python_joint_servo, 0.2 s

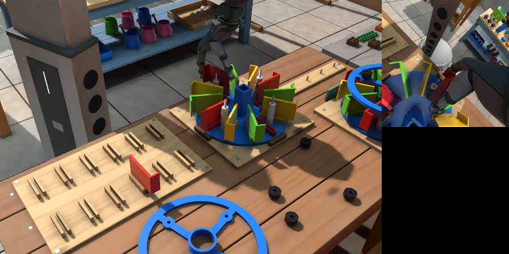R joints 92 53 92 50 -167, 21 -494 88, -14 -35 -93, 21 90 -37, 87, tips 14 -5 125, 21 98 126, 4 97 126. Torso joints 724. Base. Camera -815 -936 680, 65 41 -64, 53 -85 0
arm.servo_j([1.606, 0.932, 1.599, 0.878, -2.922])
arm.gripper.move(0.087)
arm.move_thumb(0.014, -0.005, 0.125)
arm.move_index(0.021, 0.098, 0.126)
arm.move_middle(0.004, 0.097, 0.126)
torso.move(0.724)
base.move(0.000, 0.000, 0.000)

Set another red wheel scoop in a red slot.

arm.servo_j([1.608, 0.939, 1.598, 0.872, -2.924])
arm.gripper.move(0.073)
arm.move_thumb(0.015, 0.011, 0.127)
arm.move_index(0.020, 0.081, 0.128)
arm.move_middle(0.005, 0.092, 0.126)
